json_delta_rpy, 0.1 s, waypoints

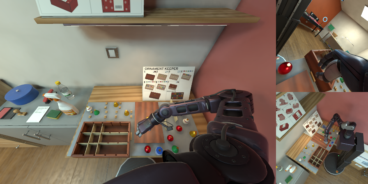R 264 -105 137, 4 22 -97, -17 96 21, 16, tips 12 25 104, 20 53 105, 5 54 106, -8 33 56, -18 33 50. Base. Head -20 50. Camera 122 -30 704, 60 -22 -77, -34 -94 0

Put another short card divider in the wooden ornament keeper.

{"arm": {"position": {"x": -0.7, "y": -1.4, "z": -0.8}, "rotation": {"roll": 0.4, "pitch": -0.2, "yaw": -0.1}, "thumb": {"thumb_x": 0.0, "thumb_y": -0.4, "thumb_z": -0.5}, "index": {"index_x": 0.0, "index_y": 0.8, "index_z": -0.2}, "middle": {"middle_x": 0.0, "middle_y": -0.1, "middle_z": 0.0}, "ring": {"ring_x": 0.0, "ring_y": -0.1, "ring_z": 0.0}, "little": {"little_x": 0.3, "little_y": -0.4, "little_z": -0.4}}, "base": {"forward": 0.2, "left": 0.4, "turn_left": 0.0}, "head": {"pan": 0.4, "tilt": 0.0}}
